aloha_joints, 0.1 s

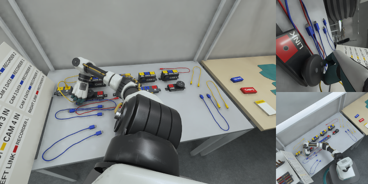R joints 23 50 69 95 -98 -138, 443 -446 796, 49 25 -84, -44 90 1, 3, tips 15 35 124, 17 61 126, 6 44 64, -10 41 57, -21 40 52. Torso joints 311. Base. Head -78 48. Camera 36 -83 1408, 9 -65 -75, -98 -20 6
[0.400, 0.869, 1.203, 1.655, -1.715, -2.400, 0.03, 0.015, 0.035, 0.124, 0.017, 0.061, 0.126, 0.006, 0.044, 0.064, -0.010, 0.041, 0.057, -0.021, 0.040, 0.052, 0.311, 0.000, 0.000, 0.000, -1.370, 0.836]

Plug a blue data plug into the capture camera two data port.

[0.389, 0.895, 1.248, 1.684, -1.711, -2.363, 0.00, 0.017, 0.048, 0.120, 0.018, 0.044, 0.120, 0.006, 0.045, 0.062, -0.011, 0.042, 0.056, -0.021, 0.041, 0.051, 0.311, 0.000, 0.000, 0.000, -1.369, 0.836]
